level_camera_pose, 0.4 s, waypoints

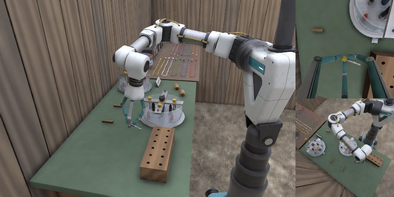R -91 545 830, -17 98 7, 77 18 -61, 16, tips 0 -14 199, 13 7 199, -13 7 199. Base. Camera 625, -1 45 89, 100 2 0
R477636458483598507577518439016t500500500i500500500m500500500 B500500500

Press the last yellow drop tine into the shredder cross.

R476650458482598508577519439001t500504499i492495497m506496498
